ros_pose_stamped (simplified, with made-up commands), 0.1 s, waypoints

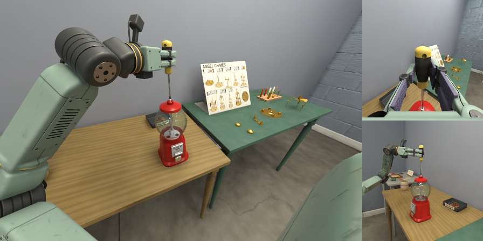R 633 -258 474, 51 -86 -9, -86 -51 0, 31. Base. Camera 230 -49 522, 70 -46 -55, -55 -83 0
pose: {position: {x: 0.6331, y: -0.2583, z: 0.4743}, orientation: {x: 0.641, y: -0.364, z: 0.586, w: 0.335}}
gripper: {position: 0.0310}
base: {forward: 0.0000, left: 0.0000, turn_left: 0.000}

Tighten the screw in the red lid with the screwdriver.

pose: {position: {x: 0.6354, y: -0.2585, z: 0.4713}, orientation: {x: 0.579, y: -0.457, z: 0.528, w: 0.421}}
gripper: {position: 0.0188}
base: {forward: 0.0004, left: -0.0003, turn_left: 0.000}
